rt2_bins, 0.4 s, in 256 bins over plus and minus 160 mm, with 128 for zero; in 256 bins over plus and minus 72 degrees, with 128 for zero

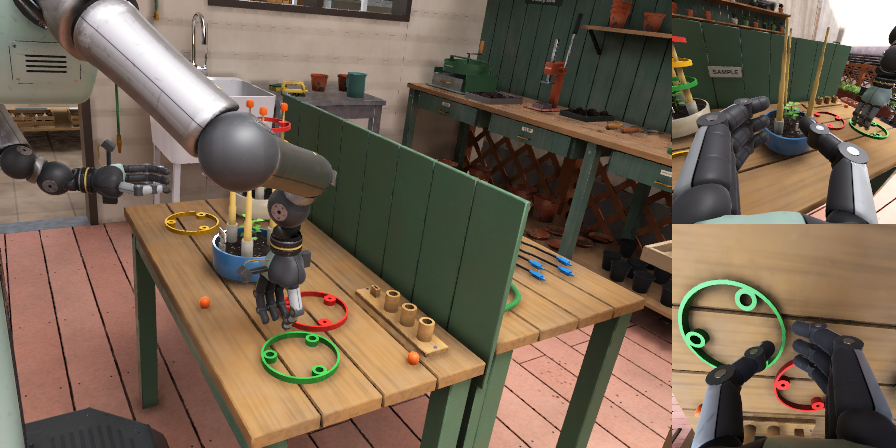R 405 -293 773, 0 1 -100, -18 98 1, 20, tips 0 -20 145, 23 18 146, 0 18 146, -23 18 146. L 278 121 920, 93 -38 -1, -38 -93 1, 34, tips 0 27 145, 23 -25 147, 0 -25 147, -23 -25 146. Base. Camera -14 -1138 1363, 49 79 -38, 87 -49 10

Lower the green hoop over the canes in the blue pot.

0 127 129 105 128 128 128 221 128 129 128 128 127 128 128 127 128 128 127 128 128 128 128 128 128 128 187 128 128 128 128 128 128 128 128 128 128 128 128 128 128 128
